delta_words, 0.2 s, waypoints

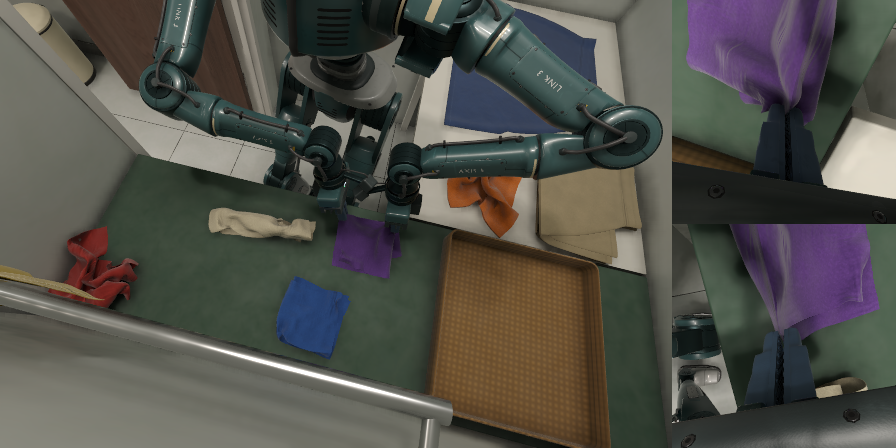R 47 685 287, 24 94 -26, -22 -20 -95, 3. L 174 685 258, 11 97 -22, 24 19 95, 2. Base. Camera 1530, 4 93 36, 100 -5 0

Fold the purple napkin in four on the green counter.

R left 4 up 18 near 12 tipaway 1 open 3 L left 3 up 19 near 13 tipaway 1 close 2 B500500500
